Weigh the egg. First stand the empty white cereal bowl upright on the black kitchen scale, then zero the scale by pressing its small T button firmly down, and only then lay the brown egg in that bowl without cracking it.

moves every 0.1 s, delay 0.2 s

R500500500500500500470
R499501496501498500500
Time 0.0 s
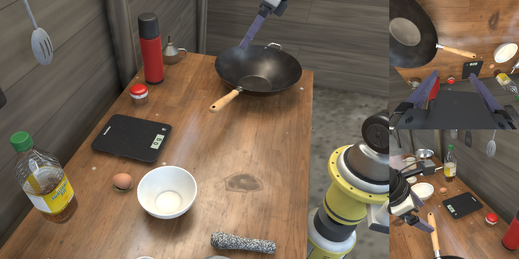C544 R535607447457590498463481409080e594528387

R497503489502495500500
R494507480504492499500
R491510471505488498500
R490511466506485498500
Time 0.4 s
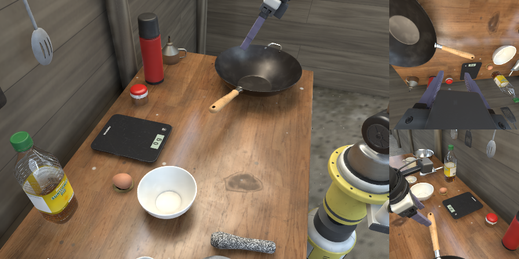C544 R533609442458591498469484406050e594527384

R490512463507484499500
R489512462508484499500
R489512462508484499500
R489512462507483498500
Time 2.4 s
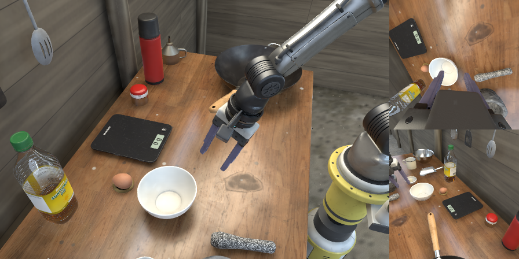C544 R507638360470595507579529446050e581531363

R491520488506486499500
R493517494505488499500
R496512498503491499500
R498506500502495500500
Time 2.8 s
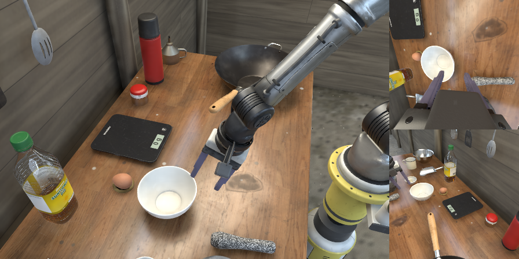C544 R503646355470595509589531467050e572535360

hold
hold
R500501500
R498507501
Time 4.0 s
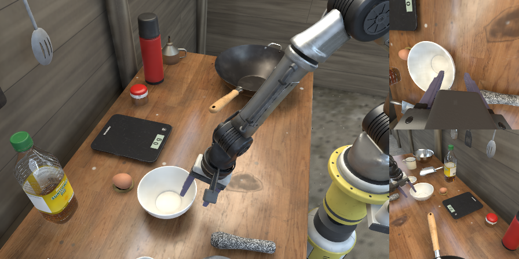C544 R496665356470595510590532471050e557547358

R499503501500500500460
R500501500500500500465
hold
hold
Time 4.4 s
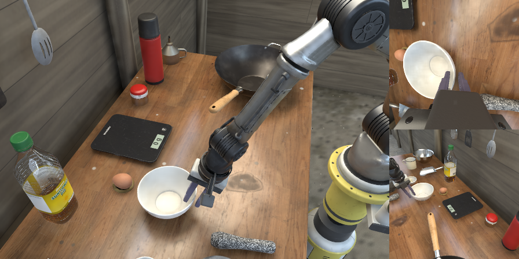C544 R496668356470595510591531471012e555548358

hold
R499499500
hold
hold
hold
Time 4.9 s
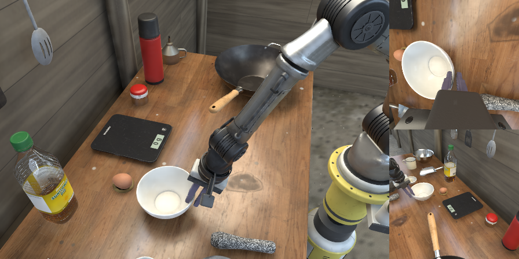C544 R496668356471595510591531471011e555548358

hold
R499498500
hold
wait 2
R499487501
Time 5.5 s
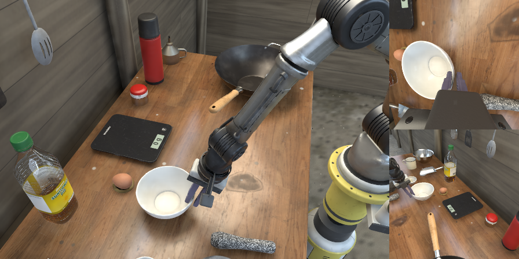C544 R496668356471595510591531471011e555548358

R499475502
R497471504
R497475505500500501500
R497484504
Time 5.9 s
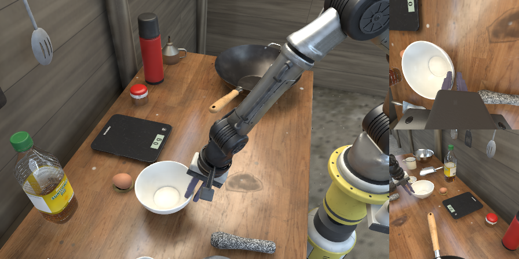C544 R495660357471595510591531471011e558543359

hold
R500499500
hold
hold
hold
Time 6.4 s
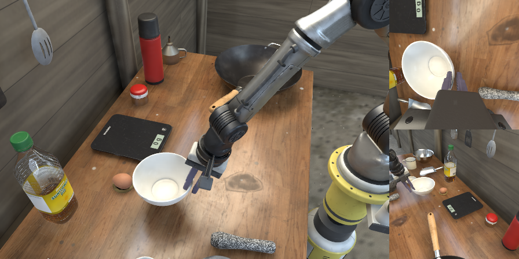C544 R495656358471595509591531471011e560541360

R496492507500499502500
R491486515500497502500
R485483526501496501500
R480485536501495500500
R476489544501494501500
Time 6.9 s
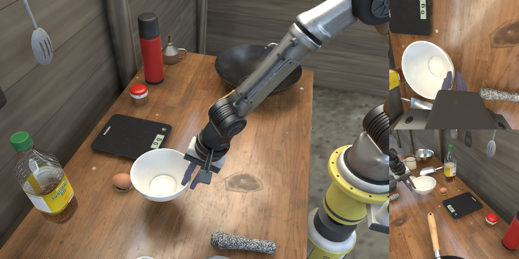C544 R492653362469595508591532474011e561540363

R475495547501494501500
R475498548501494501500
R474499548501494501500
R474499548501494501500
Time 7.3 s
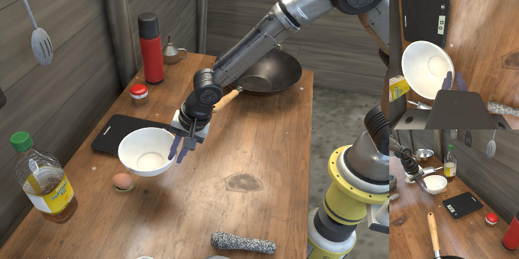C544 R482649381470595506593531482011e555542373

R474499548501494502500
R474499548501494502500
R475502547500494501500
R476508544500494501500
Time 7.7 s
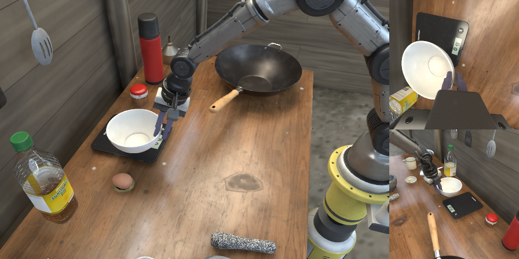C544 R471650402469595503594532490011e547549385

R479513538501494501500
R486515526501496501500
R491512515501497502500
R496507506
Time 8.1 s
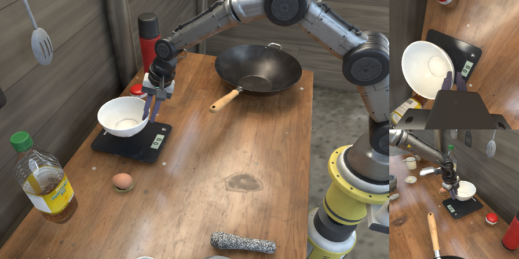C544 R462654420469595500595531499011e539559395

R499502502500499501500
hold
hold
R500506499
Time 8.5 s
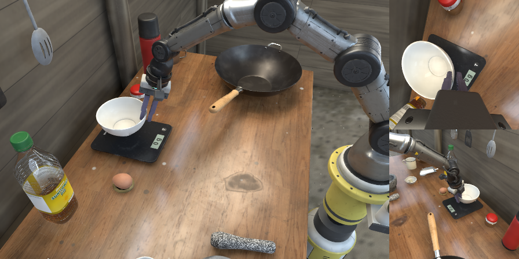C544 R461657423468595500595532502011e538561397

R501514499
R502516499
R501511500
R500506500
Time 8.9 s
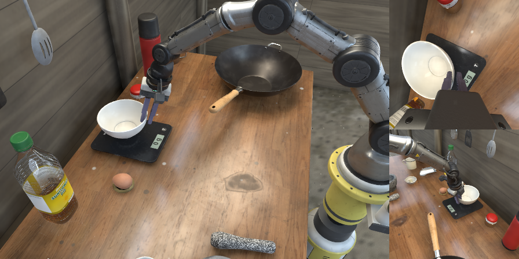C544 R461661422469595500595531502011e537564397

hold
hold
R500501500500500500523
hold
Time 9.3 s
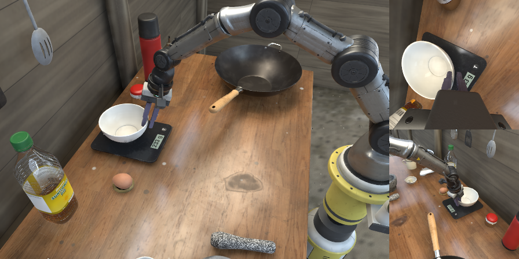C544 R461663422468595500595532501011e537564397

hold
hold
R501499500
R503492500
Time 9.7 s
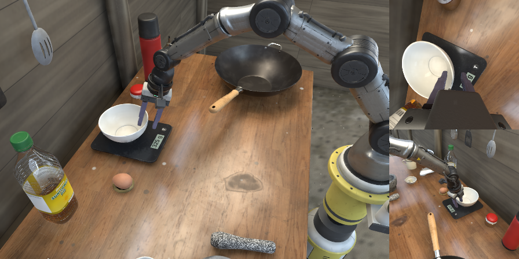C544 R461664422468595500595532502034e537564397

R506483501
R512472503500500501500
R517470506500500501466
R519489510500500501500
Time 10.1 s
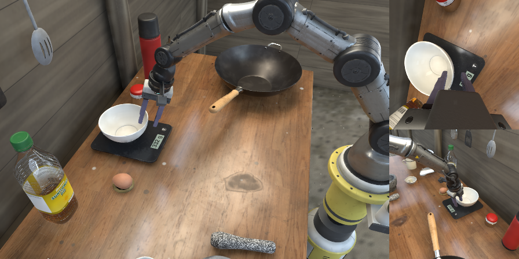C544 R463659423468595500595532501034e541559397

R518512513
R511521509
R503518504500500501500
R500511500
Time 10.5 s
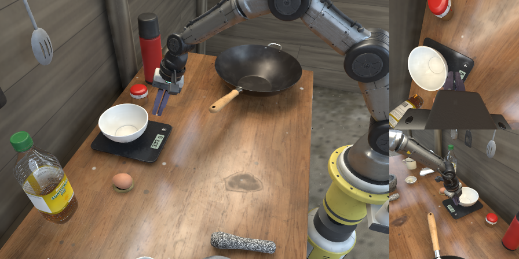C544 R471656427466594500594534501000e545557399

hold
hold
hold
hold
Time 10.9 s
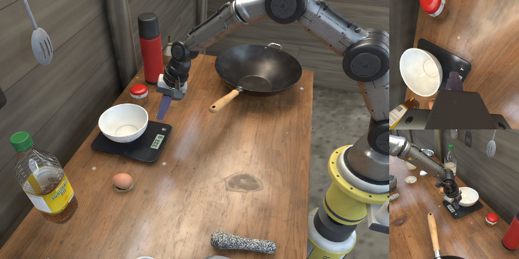C544 R471660427466594500594534502000e544558400

hold
R500501500
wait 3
R500508500
R500516500
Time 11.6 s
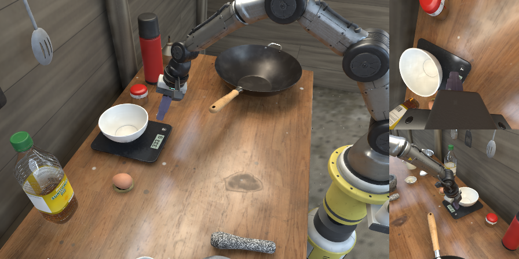C544 R471661427466594500594534502000e544558400

R500522500
R500522500
R500519500
R500514500
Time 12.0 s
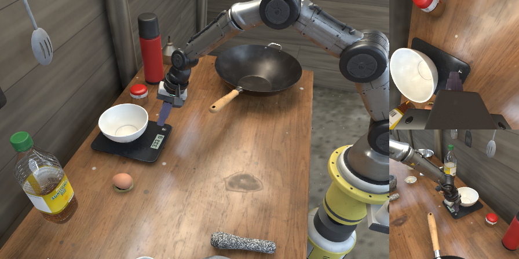C544 R471669427466594500594534501000e541563401

R500511500
R500510499
R500510499
hold
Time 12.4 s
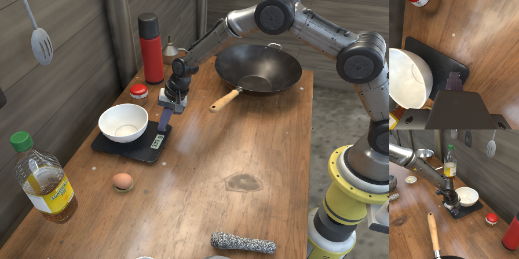C544 R471672427465594500594535502000e540565402

hold
R501501500
R502492500500498499500
R505482499503493499500
R506476499506488500500
R505478494507485499500
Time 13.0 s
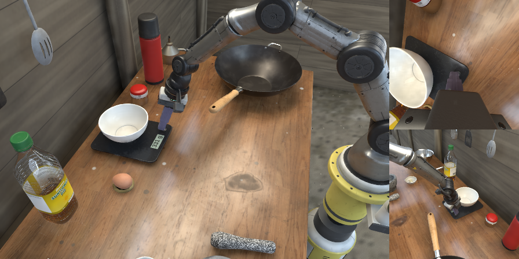C544 R472669427467594500594533506000e542562401

R501483486507484499500
R495486476507484499500
R491489469507484499500
R489492465508484499500
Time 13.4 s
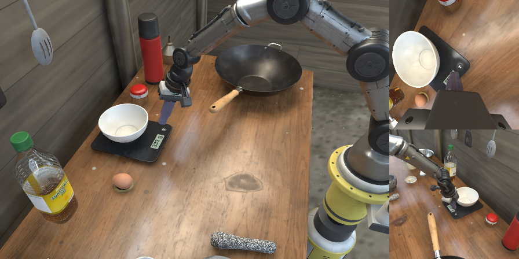C544 R472661421467595502590530531000e544556395

R487495463508484499500
R486496464507484499500
R487496465507484499540
R488496466507484499540
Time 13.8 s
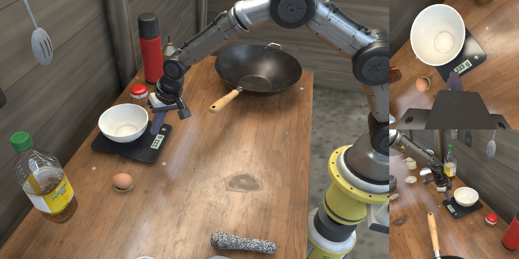C544 R467658406468595505580524556000e542555386

R487496466507484499540
R487497466507484498540
R487497465507484499534
R486497464507484499500
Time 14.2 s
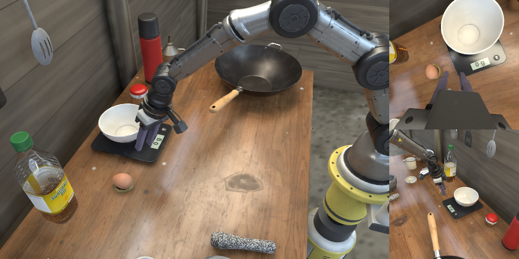C544 R461656391469595508564515575042e539555377

R486499464507484499500
R487503472507485499500
R490507482506487499500
R493506491504490500500
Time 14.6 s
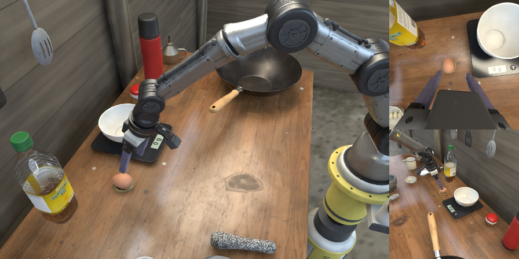C544 R455656377468594511545504589061e536558368

R496506497503493500500
hold
R500501500500499500500
hold
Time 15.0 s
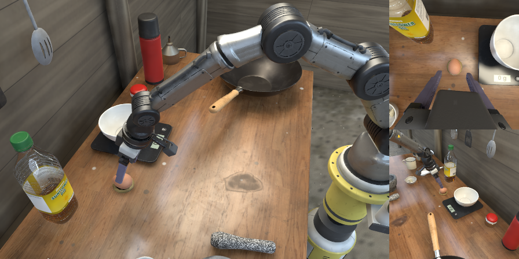C544 R453659374467594512535500594061e534560367

hold
R497510502500500500497
R494520503
R491528503500500500497
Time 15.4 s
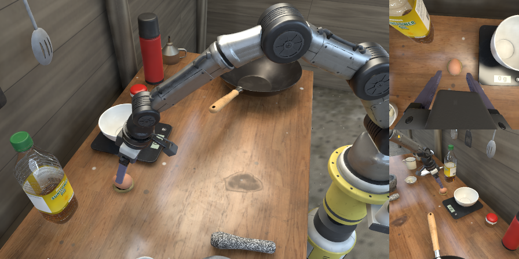C544 R452660375467594512534500594059e533561367

R489529504500500500500
R492525504500500500497
R494517502
R496509501500500500497
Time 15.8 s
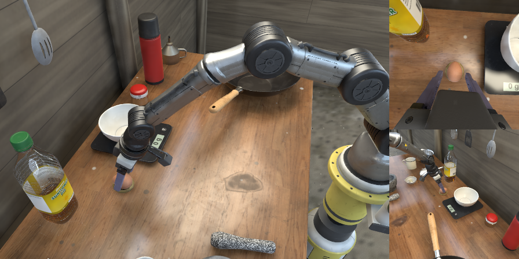C544 R449672376468594512534500594053e528570368

hold
R500500500500500500497
hold
R500500500500500500497
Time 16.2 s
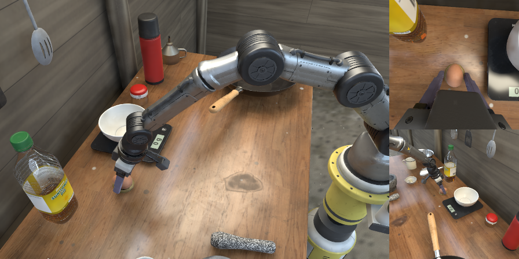C544 R448674376468594512534500594047e526572368

R500500500
R500500500500500500497
hold
R500501500500500500497
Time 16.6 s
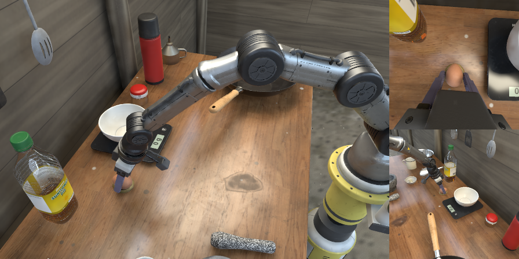C544 R448674376468594512534500594042e526572368

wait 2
R500490500
R500479501
R499473503
R500478505
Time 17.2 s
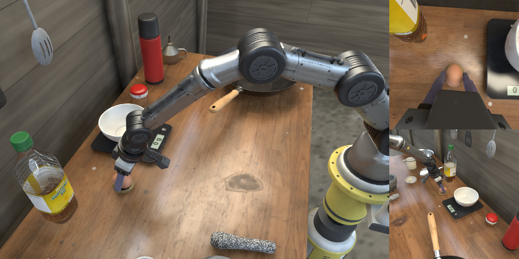C544 R448670376468594512534500594042e528569368

R500487503
R499495501
hold
hold
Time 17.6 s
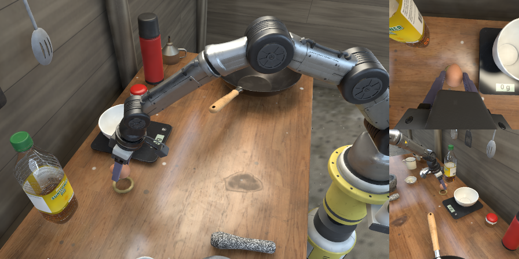C544 R447664378468594512534500594042e529566369

R500493504
R499485510
R498476518500500501500
R497472526
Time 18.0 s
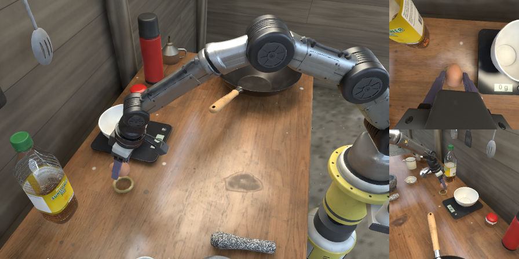C544 R447661380468594512534500594042e530564370

R496473535
R495478542
R495485546501500501500
R495491548
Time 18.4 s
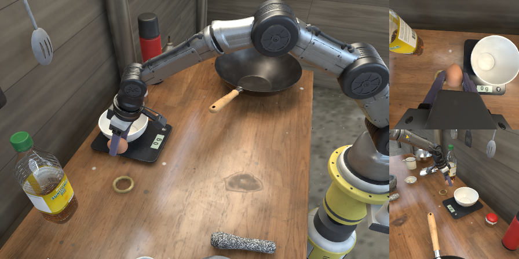C544 R446650394467594512534500594042e532561377

R495498548
R495503547500500501500
R496513538
R497523527
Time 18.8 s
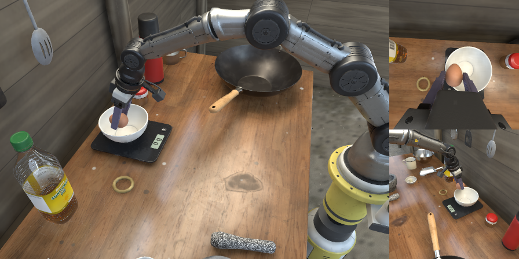C544 R444648415466593512534500594042e531565388

R499524514501501501500
R500518505
R500509500
R500503500
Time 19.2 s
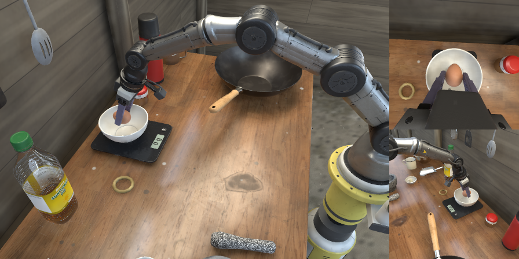C544 R443657422465593513535500594042e529571392

hold
hold
R500508500
R500517500
R500521499
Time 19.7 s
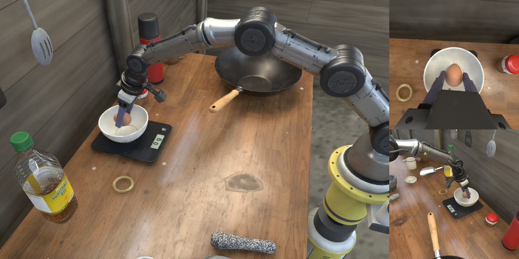C544 R443658422465593513535500594042e529572393

R500517500
R500514500
R500509500
R500504500
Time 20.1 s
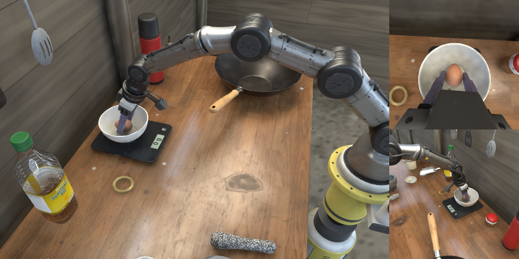C544 R443666422465593513535500594042e527576393

hold
hold
R500501500500500500512
hold
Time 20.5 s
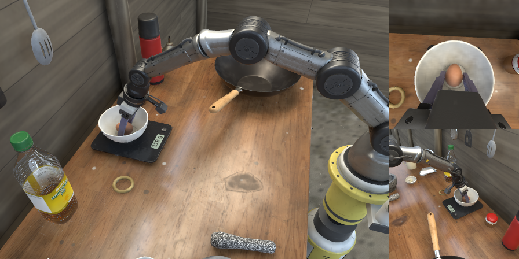C544 R443667422465593513535500594042e527577393

hold
hold
R502496499
R504489499
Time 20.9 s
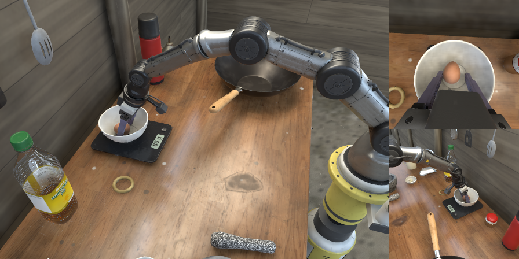C544 R443668422465593513535500594054e527577393

R507480498
R511471496
R516465494
R520462493
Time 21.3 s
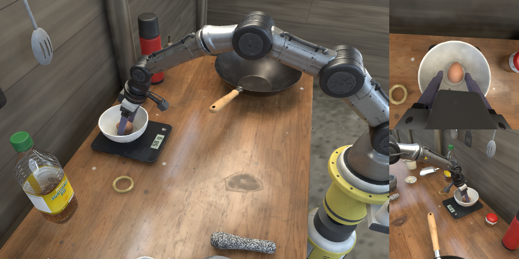C544 R446662422465593513535500594054e530569392

R522465492500500500525
R523469492
R520477493
R514484496
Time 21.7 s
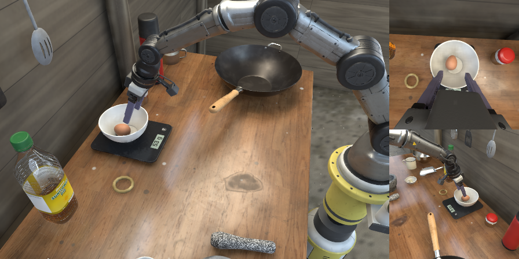C544 R454646418464592513535500594064e540555388

R509491497
hold
hold
hold
